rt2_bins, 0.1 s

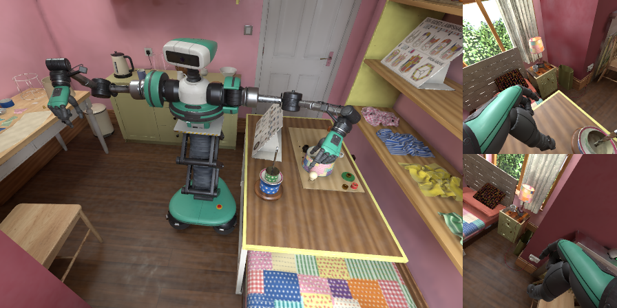R 417 -411 1205, -1 17 -99, 100 10 1, 39, tips 15 10 125, 15 83 126, 6 44 74, -10 40 66, -21 39 59. L 424 574 1122, -10 -40 -91, -97 23 0, 58, tips 14 3 125, 15 -97 125, 6 -44 74, -10 -41 66, -22 -39 59. Base. Camera 1135 298 1705, -76 -6 -64, -11 99 3

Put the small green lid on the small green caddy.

0 128 128 128 128 128 128 152 128 128 128 128 128 128 128 128 128 128 128 128 128 128 128 128 128 128 128 128 128 101 128 128 128 128 128 128 128 128 128 128 128 128 128 128 128 138 129 130
